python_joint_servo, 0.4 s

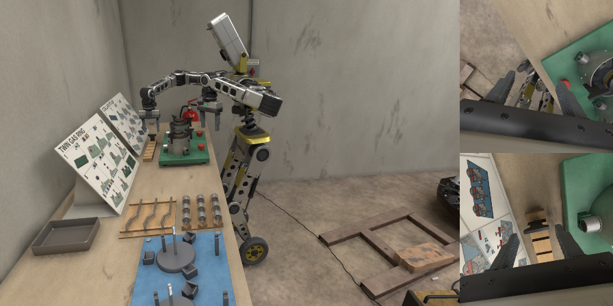R joints 94 15 -104 66 -81 80 -31, 541 -78 89, 0 0 -100, -99 16 0, 62. L joints 94 84 -74 134 -76 104 -92, 290 310 205, 0 0 -100, 60 -80 0, 71. Torso joints 426. Base. Camera 562 1429 571, -29 -87 -40, -95 31 1
right.servo_j([1.643, 0.263, -1.822, 1.148, -1.407, 1.391, -0.547])
right.gripper.move(0.062)
left.servo_j([1.640, 1.460, -1.294, 2.332, -1.326, 1.815, -1.599])
left.gripper.move(0.071)
torso.move(0.426)
base.move(0.000, 0.000, 0.000)

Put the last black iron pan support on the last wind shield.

right.servo_j([1.610, 0.257, -1.834, 1.139, -1.426, 1.359, -0.551])
